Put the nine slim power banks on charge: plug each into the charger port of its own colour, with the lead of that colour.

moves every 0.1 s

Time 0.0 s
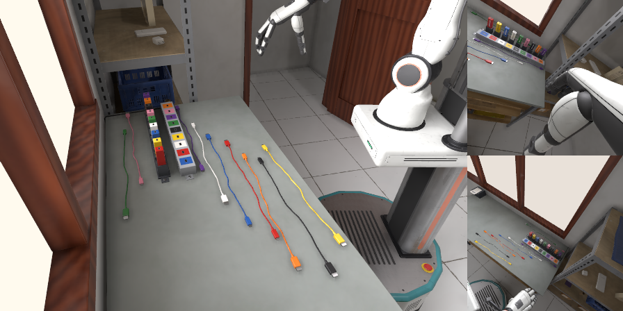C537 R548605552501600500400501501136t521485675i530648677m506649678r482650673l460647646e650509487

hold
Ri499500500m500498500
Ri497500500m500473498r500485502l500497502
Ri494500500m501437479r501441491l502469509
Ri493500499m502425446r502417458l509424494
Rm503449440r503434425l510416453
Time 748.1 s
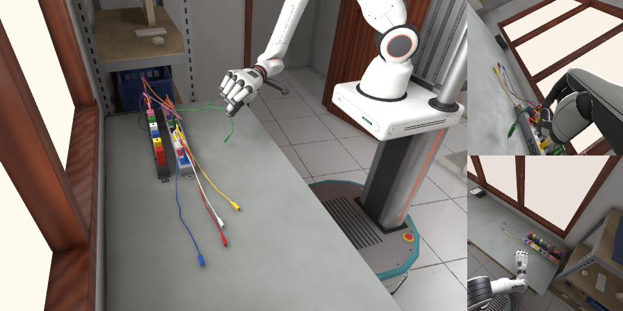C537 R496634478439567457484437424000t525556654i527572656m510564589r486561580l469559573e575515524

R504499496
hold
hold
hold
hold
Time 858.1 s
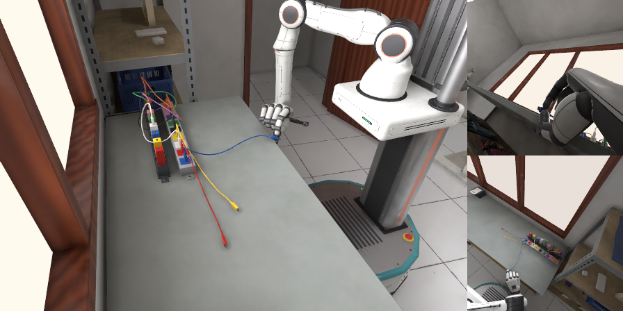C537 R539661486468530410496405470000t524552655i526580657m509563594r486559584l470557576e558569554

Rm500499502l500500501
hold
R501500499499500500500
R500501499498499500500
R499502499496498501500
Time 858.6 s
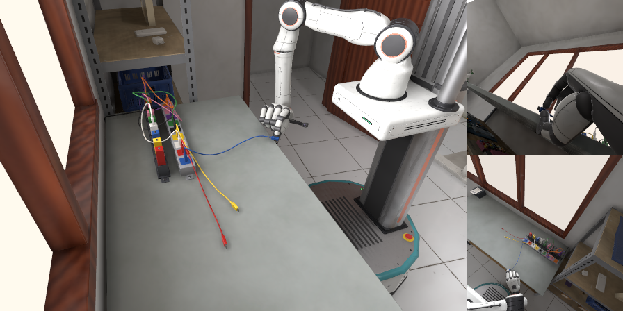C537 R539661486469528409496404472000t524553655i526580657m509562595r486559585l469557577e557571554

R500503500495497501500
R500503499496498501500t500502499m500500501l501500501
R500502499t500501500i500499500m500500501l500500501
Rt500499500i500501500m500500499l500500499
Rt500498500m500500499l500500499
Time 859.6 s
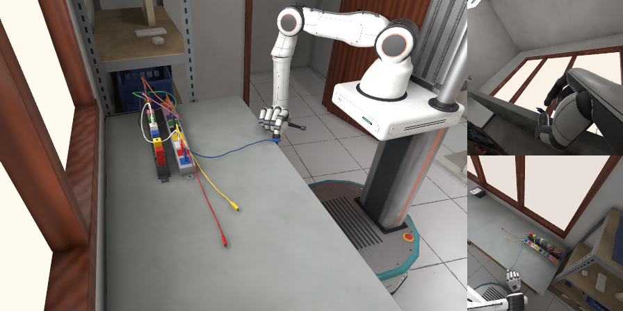C537 R539662485471524407498403476010t524544655i525589657m509562599r486557588l469557579e556576553

Rt500495500m499500503r500498504
Ri500500499m500500503r500500503
Rt500501500m500500503r500500503l501500502
Rt500503500m500500503
Rt500503500i500499500m500500503l501499502
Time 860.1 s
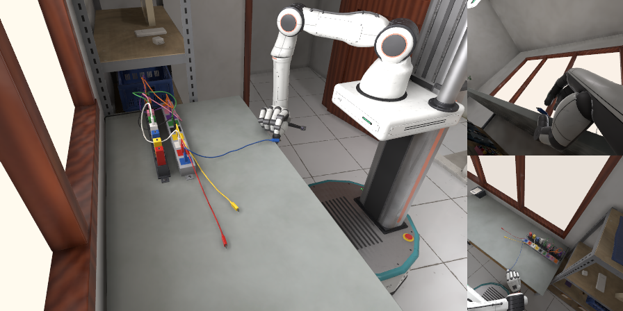C537 R539662485471524407498403476011t524543654i525589656m509562603r486557594l469557583e556576553

Rt500502500
R501500499m500500502l500499501
R502501496499500500500l500499501
R503503494499500501500t500501500
R503503493499500501500
R503501494
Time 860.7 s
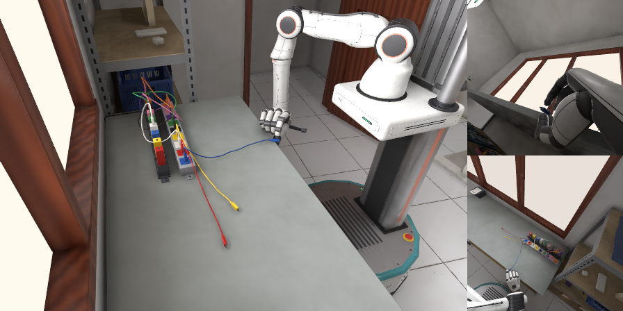C537 R539663484471522407499403477009t524544655i525589657m509561605r486557594l470555584e555578551

R502500496
hold
hold
Rt500503500i500497500
Rt500504500i501495500
Rt500504500i501495500
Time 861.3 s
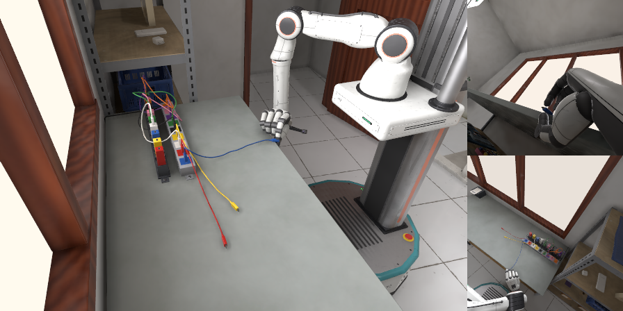C537 R540663482471522407499403477006t525547655i525586657m509561605r486557594l470555584e555578551

Rt500503500i501495500
Rt500503500i500495500
Ri500495500
Rt499503500i500495500
Rt500504500i501494500
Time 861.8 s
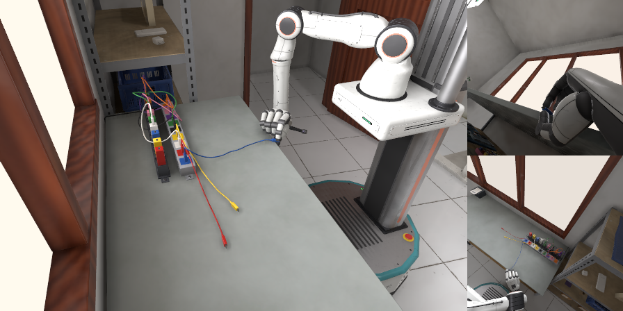C537 R540663482471522407499403477000t525551655i526580657m509561605r486557594l470555584e555578551

Rt499499500i500499499
Rt500501498i501497497m500500499r500500499
Rt500504497i501495496m500500495r500500496l501501496
Rt500503499i500497499
R502500500m500500495r500500496l501501496
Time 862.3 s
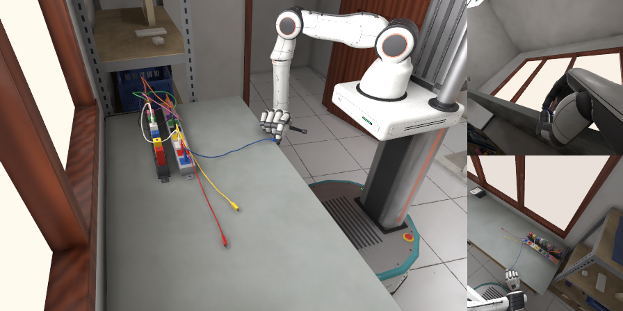C537 R540663482471522407499403477000t524552654i526578656m509562601r486557590l470556581e555578551

R505500500m500500495r500500496l500501497
R507499500i501496498r500500496l500501497
R508499500t501503499m500500496r500501496l500501497
R508499500t501502499i501497498m500501496r499501497l500501497
Rr499501498
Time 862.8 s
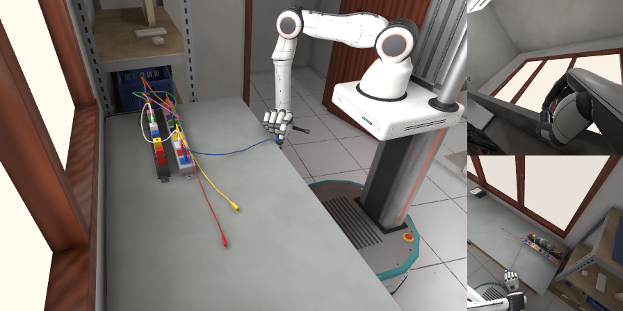C537 R543663483470522407499403477000t525552654i526578657m509562594r486558585l470558576e556578552

Rm500501499r499502498
Rt500502500i500498499r500502499
R501500500
Rt500501500
Ri500499500
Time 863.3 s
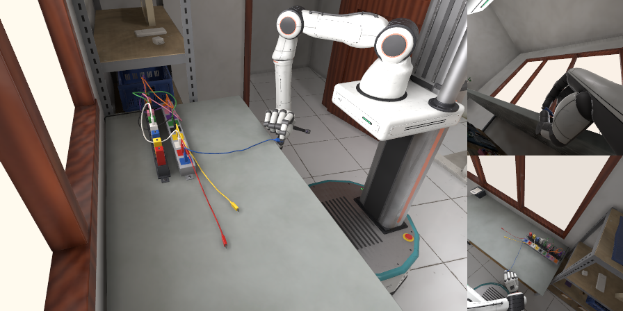C537 R543663483471522407499403477000t525552654i526578657m509563593r486559583l469558575e556578552

Rt500499500i500501500r500499500
Rt500498500
Rt500498499i500502499
Rt500497499i500503499
Rt500495500i499507500m500499502r500500502l500499502
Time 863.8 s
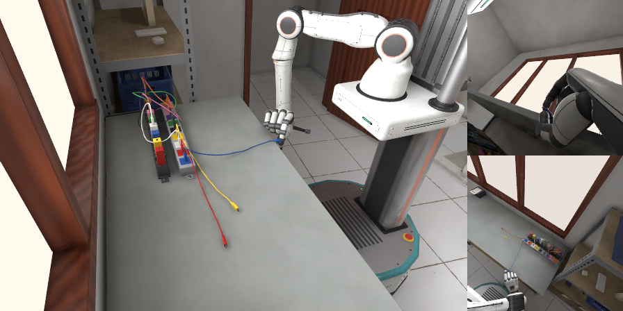C537 R543663483471522407499403477001t524549653i526581656m509563593r486558583l469558575e556578552

Rm500499507r500499506l500500504
Rt500498501m500500508r500499506l500500504
Rt500501501m500500503r500499506l500500504
Rm499500503r500500503
R498500499m499500503r500500503l500500502
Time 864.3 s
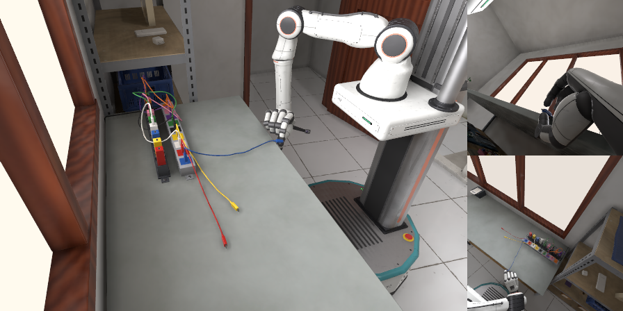C537 R543663483471522407499403477006t524546655i525586657m509562601r486557591l469557581e556578552

R496500499r500500502l500500502
R495500500m500500503r500500502
R496501502l501499501
R498501501m500500502l501499501
hold
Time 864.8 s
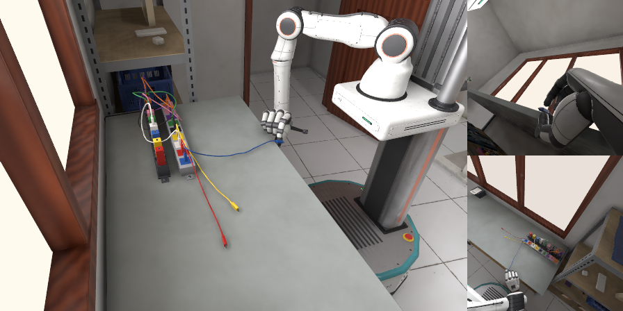C537 R541664483471522407499403477006t524547655i525587657m509562605r486557594l469557583e555578552

Rl501499501
hold
R500499500
R499499499
R498499499
R498500499
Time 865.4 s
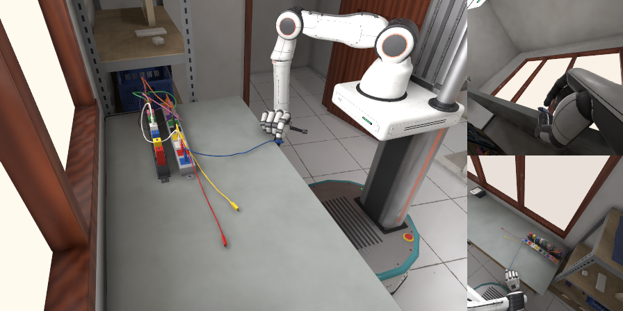C537 R540663483471522407499403477006t524547655i525587657m509561605r486557594l470556584e555578551

hold
hold
Rt500503500i500496500
Rt500505500i501494500
hold
Rt500504500i501494500
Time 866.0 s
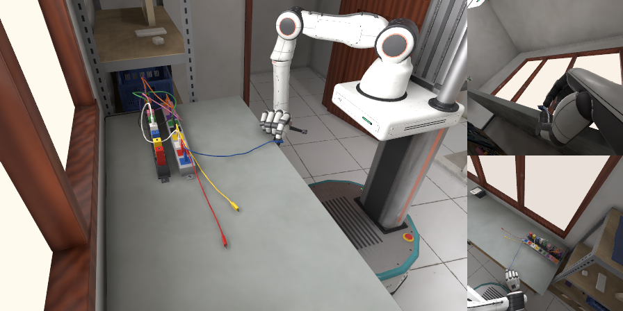C537 R540663483471522407499403477000t525550655i526583657m509562605r486557594l470556584e555578551

Ri500494500
Rt500503500i500498500
Rt500500499i500498498
Rt501502497i501495496m500500497r500500497l500500498
Rt501505497i501493496m500500495r500500496l500500496
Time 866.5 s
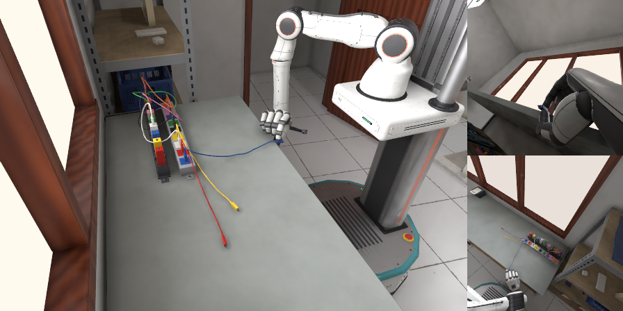C537 R540663483471522407499403477000t524552655i526579657m509562605r486557594l470556584e555578551

Rr500500496l501501496
R501499500i501494497m500500495r500500496l501501496
R501498500499500500500t500505498m500500496r500500496l501501497
R501497500m500500496r500500496l500501497
R501497500m500500496r500501496l500501497
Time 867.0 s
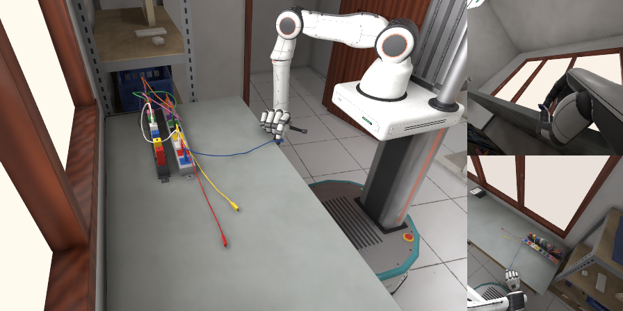C537 R540663483471522407499403477000t525553654i526578656m509562597r486558587l470557577e555578551

Ri501494497m500500496r499501496l500501497
Rm500500496r499501496l500501497
Rm500501496r500501496l500501497
R500499500501499500500
R500497499506497499500m500502498r500502498
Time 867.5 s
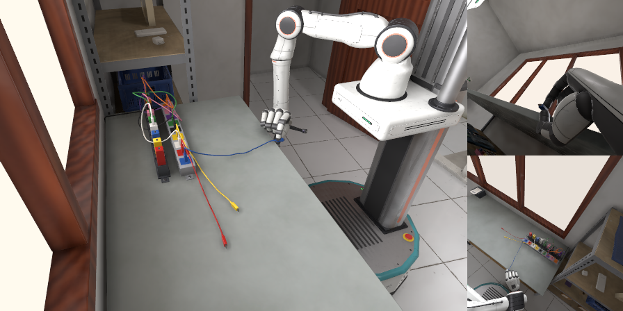C537 R540662483471522407499403477000t525553654i526578656m509563590r486559581l469559573e555577551

R500496499511495497500i501495498r499502498
R500495500513494496500t500504499
R500495500513493496500
R500495499514493497500
R500496499514493497500
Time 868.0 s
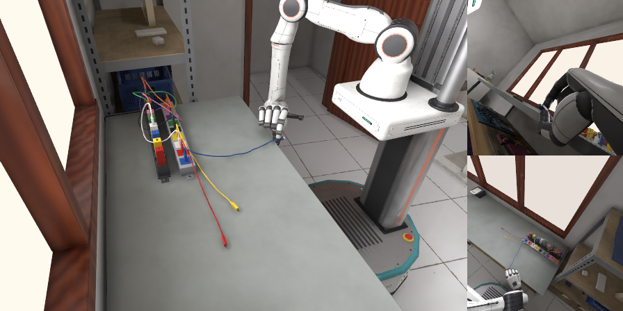C537 R540662482483544412497410456000t525553654i526578657m509564589r485561580l469559572e557561549

R500496500513493496500
R500496499513493496500
R500496499513493497500
R499496499514494497500
R499496499513494497500
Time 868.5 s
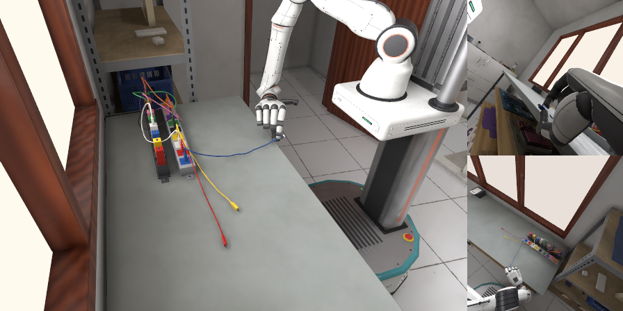C537 R541662483498565424498424435000t525553654i526578657m509564589r485561580l469559572e559545543

R500496498513493496500
R499497498513493496500
R498497498513494497500
R499497498513494497500
R499497498513493497500
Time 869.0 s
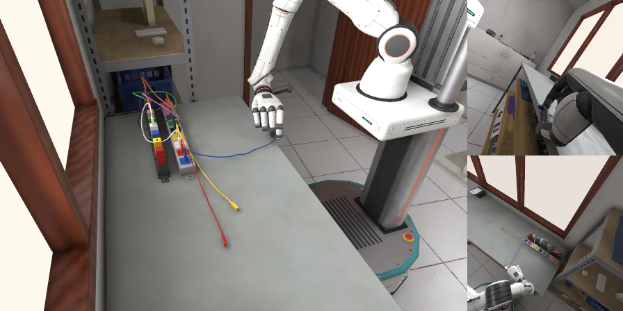C537 R541661483511581442502442419000t525553654i526578657m509564589r485561580l469559572e562533534

R499497498513493497500
R498498498513494497500
R498498498513494497500
R499498498513494496500
R499498497513493496500
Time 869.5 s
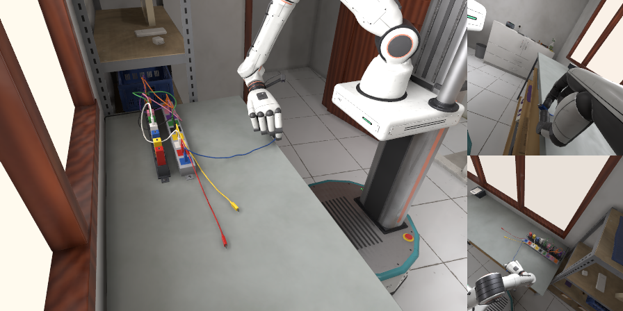C537 R540661483523591466510463408000t525553654i526578657m509564589r485561580l469559572e565525524

R498499497513493497500
R497500497513494497500
R499500498513494497500
R499499498513493497500
R498499497513493497500
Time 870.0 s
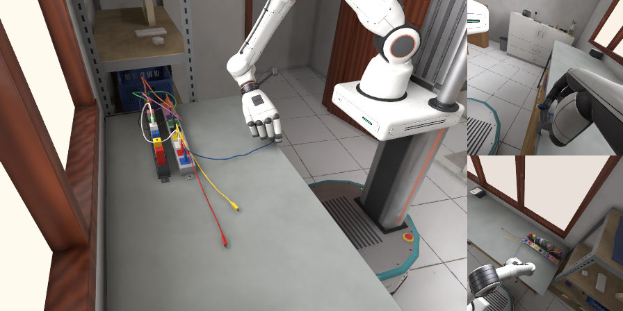C537 R539662483532594492520485403000t525553654i526578657m509564589r485561580l469559572e566523514

R497500497513494497500
R498501497512494496500
R500502499508496494500
R502503500504499493500
R503503501502500493500
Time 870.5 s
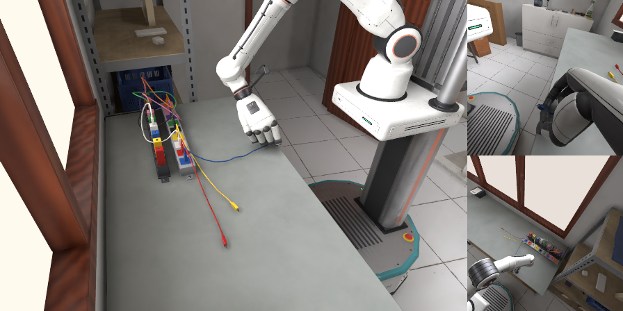C537 R539662483540591512528500404000t525553654i526578657m509564589r485561580l469559572e563526507

R503503501502500493500
R504503502502500495500
R504503501501500497500
hold
hold
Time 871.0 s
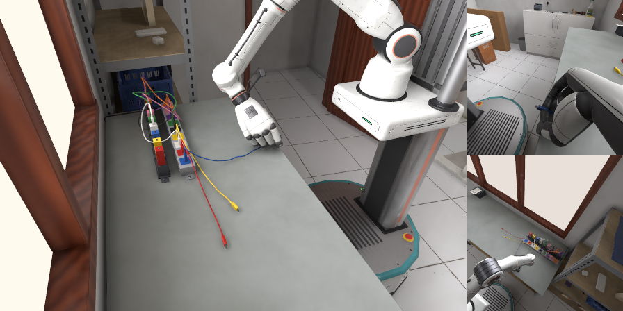C537 R541664484548586514528500404000t524553654i526578657m509564589r485561580l469559572e560530507

hold
R502500501
R504500502500501501500
R505501502
R504502501
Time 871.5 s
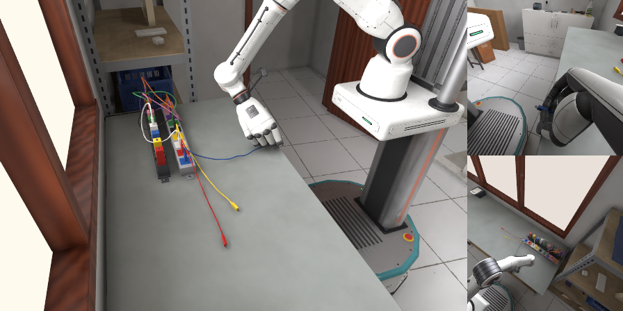C537 R542664484548587514527500404000t524553654i526578657m509564589r485561580l469559572e561529507

R503502501
R502502501
R502501501
hold
hold
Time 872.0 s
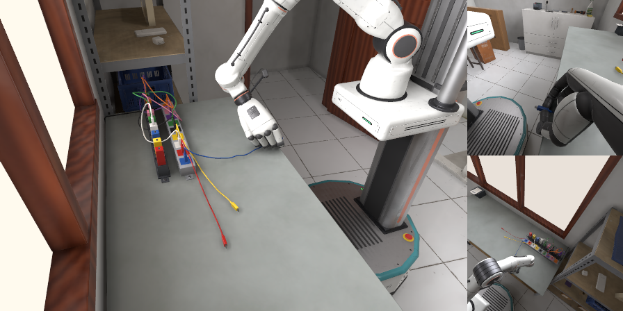C537 R542665484548587514527500404000t524553654i526578657m509564589r485561580l469559572e560529507

R500494499500501500500t501507497i501492496m500499501r500500501l500500501
R498486497501502501500t501512495i502488493
R493471493503504504500r500501500
R489458488504506506500t502513494i503488493m500501500l501500500
R486451485505508507500m500501499r500500499l501500499
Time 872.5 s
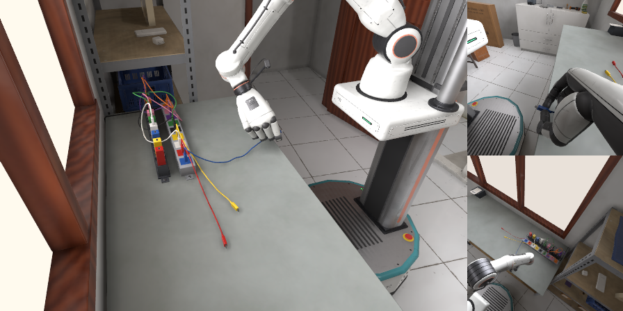C537 R540656482545588514523504403000t524554654i526577656m509563590r486561581l469559573e568520506

R485452483505509508500r500500499
R484453482506510509500
R485454482506510510500
R484453482505510511500
R484454482504510512500
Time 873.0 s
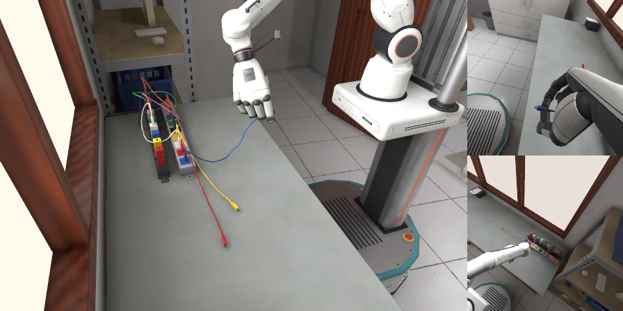C537 R529629472530594518501519402000t524554654i529577656m509564589r486561580l469559572e588504503

R484458482503511513500
R483462482501511514500
R481467482498510515500
R480472483496509515500
R480477484494508515500
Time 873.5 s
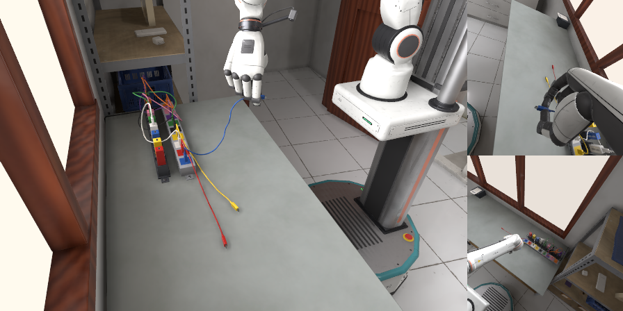C537 R517610462508599515477516404000t524554654i529577656m509564589r486561580l469559572e606496503

R480480485493507516500
R482484486492507516500
R482485486491506515500t503512495i500487493
R482486486491506515500
R482486487491507515500
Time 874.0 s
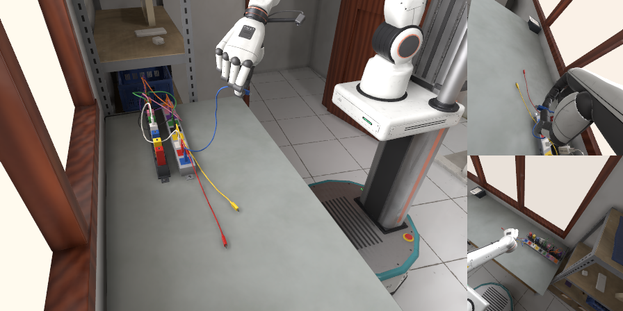C537 R505601452482598501463494407000t524554654i526577656m509564589r486561580l469559572e615493504

R483487488492507515500
R484487489493506514500
R485489489494506513500
R486490490495506512500
R487490490496506510500
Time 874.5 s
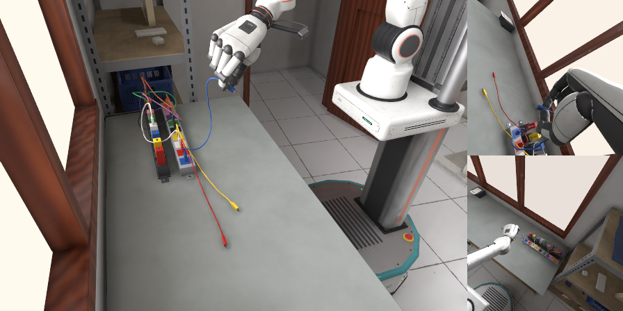C537 R495594445458591494456473414000t524554654i526577656m509564589r486561580l469559572e619493505

R488491491497505509500
R488491491497504508500
R489491492497504508500
R489491492498504507500
R490491492499503507500
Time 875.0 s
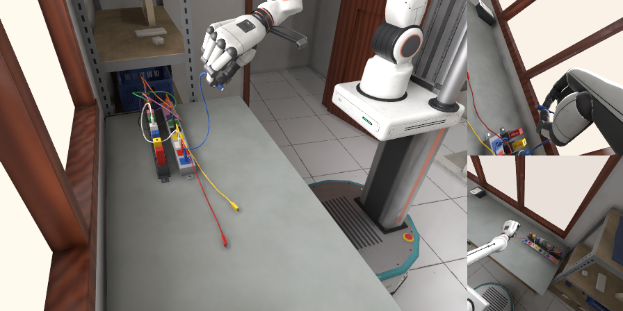C537 R487589440445584494453463420000t524554654i526577656m509564589r486561580l469559572e619493503

R490492493499503507500
R490492494499504507500
R490493495500504506500
R490495495500504505500
R490496497501505504500
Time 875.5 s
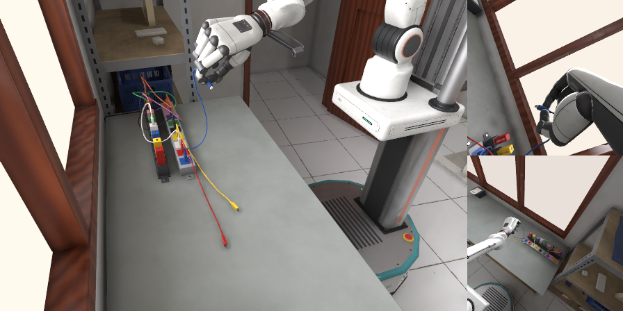C537 R481585436437577497451458424000t524554654i526577656m509564589r486561580l469559572e616494501

R490497498501505504500
R490498498502505503500
R490500500502506502500
R491500501503506502500
R490502502503506501500
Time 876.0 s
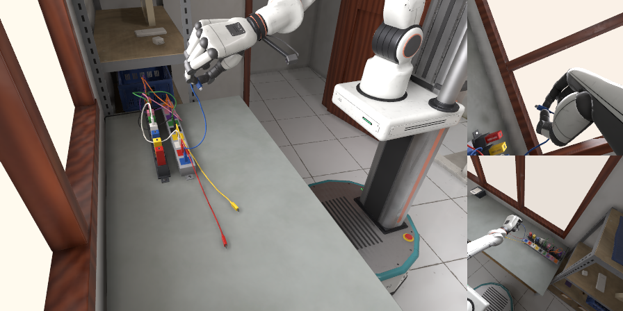C537 R475585436434575507445458427000t524554654i526577656m509564589r486561580l469559572e612495498

R489503503503507500500
R490505504503507499500
R490506505504506499500
R490506506504506499500
R494505504503504499500
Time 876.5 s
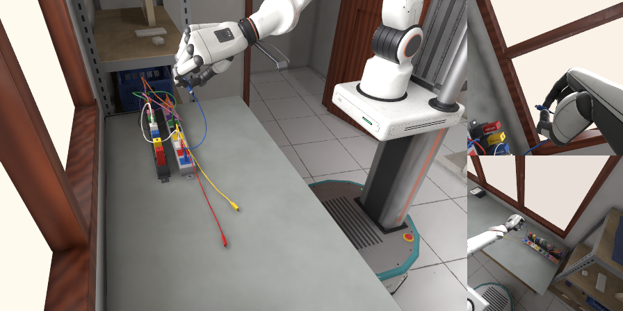C537 R469588438437575520436464432000t525554654i526577656m509564589r486561580l469559572e607497494

hold
hold
hold
hold
hold
R501499502
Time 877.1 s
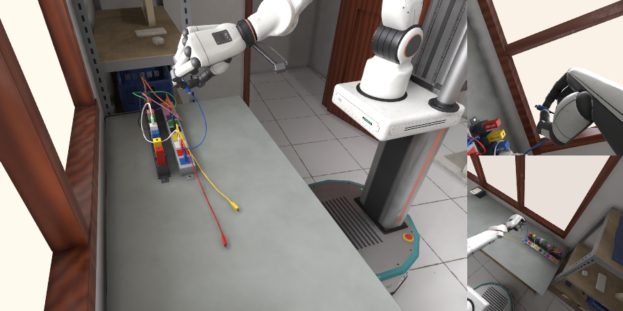C537 R468589438438575521435465432000t525554654i526577656m509564589r486561580l469559572e606497494

hold
hold
hold
R497501503501502500500t503514493i503486492
R493505506502504500500t503515493i503485492
R488511509504506499500
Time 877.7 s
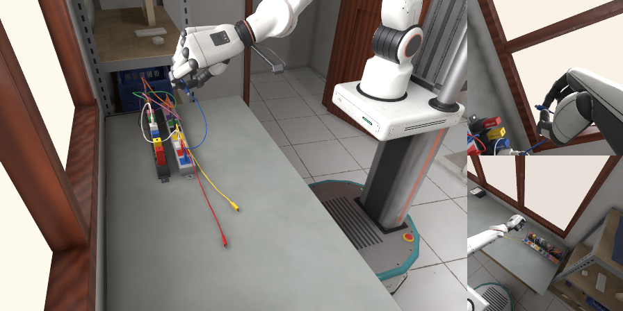C537 R467590440438575524433466434000t525554654i527577656m509564589r486561580l469559572e605498493

R483515512506508499500
R478520515508510498500
R475522517509511498500
R474524517510512498500
R474525518510513498500
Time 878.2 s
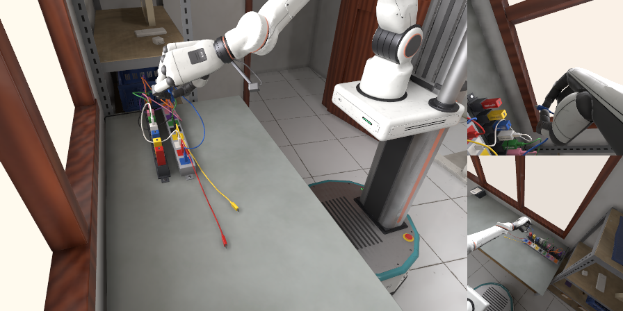C537 R455601449448572545420479443000t525554654i527577657m509564589r486561580l469559572e591506485

R473526519510513497500
R473527520511513497500
R474531520510512497500
R477533520509511497500
R482533520507509497500
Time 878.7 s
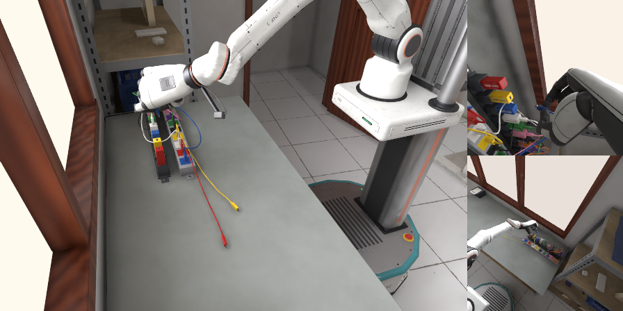C537 R442617460467566568408494461000t525554654i527577657m509564589r486561580l469559572e573524476

R486532518506506498500
R490528515504504499500
R493524512503503499500
R496515508501502500500
R499507505
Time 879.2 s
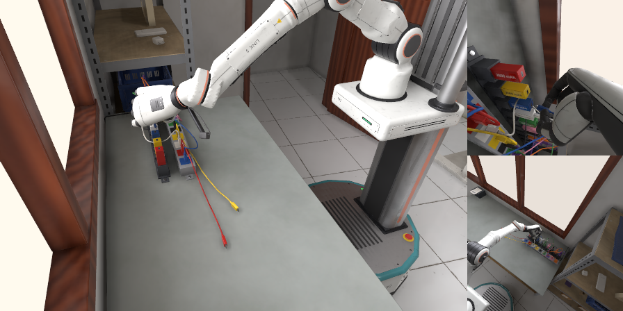C537 R437632468476562575405500469000t525554654i527577657m509564589r486561580l469559572e564537474

R500501502
R501500501
hold
hold
hold
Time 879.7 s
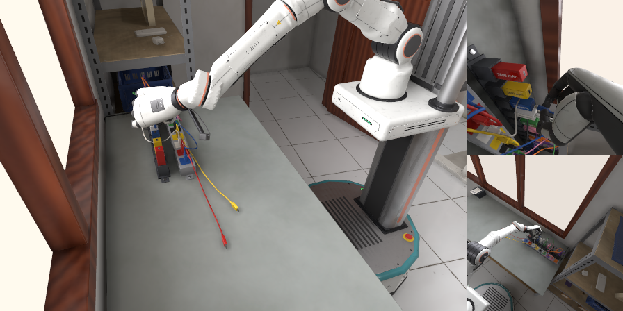C537 R437633468476562575405500469000t525554654i527577657m509564589r486561580l469559572e564537474

R500500502501500502500
R499501502501499504500i503485491
R499502502501499505500
R499500502501499505500
hold
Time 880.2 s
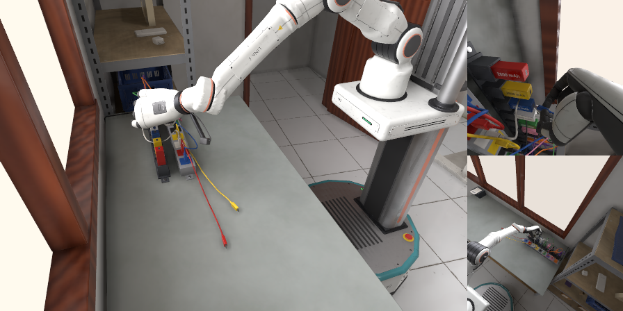C537 R436633469471559575405494468000t525554654i526577656m509564589r486561580l469559572e564537473

R501500501
hold
hold
R501499500503500501500
R501500498507500503500
R502501497509500504500
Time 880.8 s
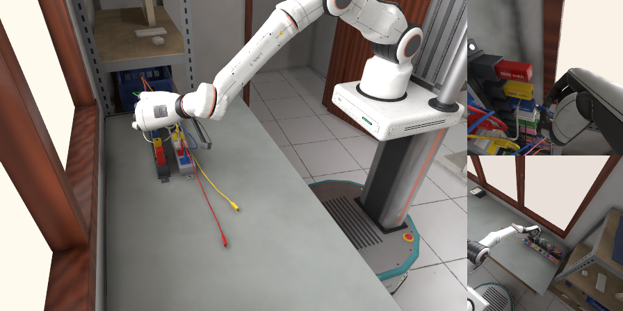C537 R436633468469553579406493467000t525554654i526577656m509564589r486561580l469559572e563539472

R502501498510500504500
R502500498511500504500
R502501497511500504500
R502500498511500503500
R502501500510500503500
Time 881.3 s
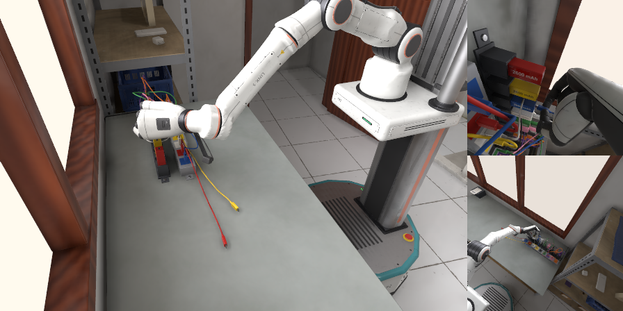C537 R436633467466534588406494466000t525554654i526577656m509564589r486561580l469559572e562547467

R501501499508500503500
R501501499506500503500
R502502500505500503500
R502503501504500503500
R502504501503500503500
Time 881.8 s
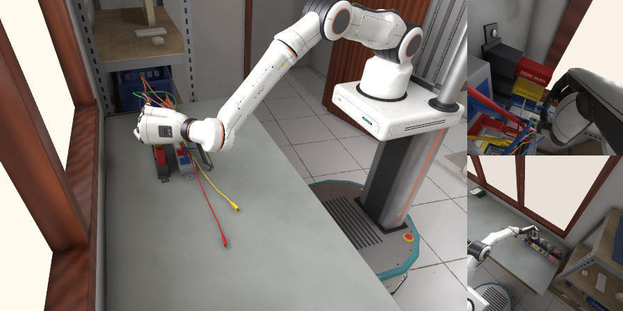C537 R437633466464523590407492465000t524554654i526577657m509564589r486561580l469559572e561552464

R502504501503500503500
R502504501
R502504501501501500500
hold
hold
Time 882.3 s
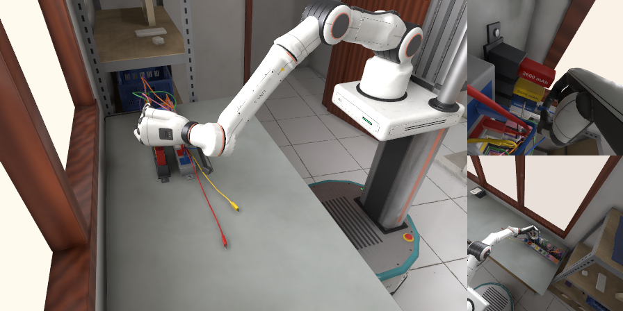C537 R437632466464520591407490466000t524554654i526577657m509564589r486561580l469559572e561554464

R501502502498500498500
R500499503496500495500
R500497504493500494500
R500496504490499495500
R499496505488499496500
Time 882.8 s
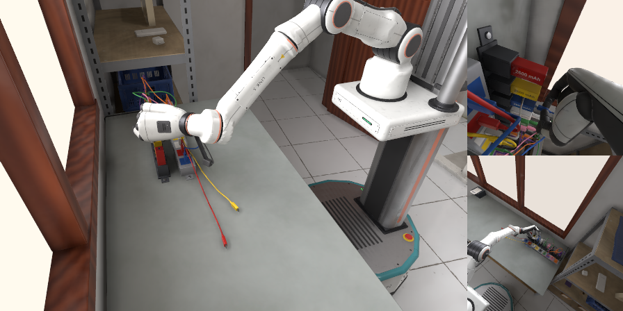C537 R437633467466531589406494466000t525554654i526577657m509564589r486561580l469559572e562548466

R499496505488500496500
R500498503492500498500
hold
R501499501499500500500
hold
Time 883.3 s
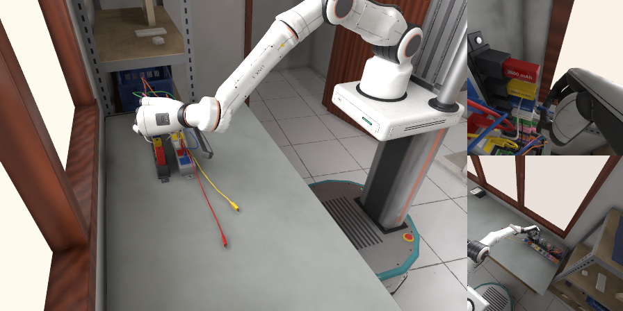C537 R436632467467543584406493466000t525554654i526577657m509564589r486561580l469559572e563543469

hold
R501500501501500500500
R501501501502500500500
R501501501502500501500
R500501501502500501500
